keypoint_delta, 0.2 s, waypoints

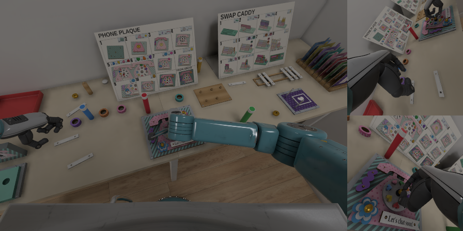R 0 564 305, 0 100 0, -4 0 100, 0, tips 17 35 107, 19 54 109, 6 43 74. L -392 463 216, 0 100 1, -51 1 -86, 13, tips 18 -27 106, 17 -67 108, 6 -43 74. Base. Head 0 57. Camera 1388, 0 84 54, 100 0 0

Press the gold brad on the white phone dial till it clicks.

R499500500502500500502500500t500503500i501497500m500500500 L500500501499500494503501502t500500500i500500500m500500500 B500499500 E500498
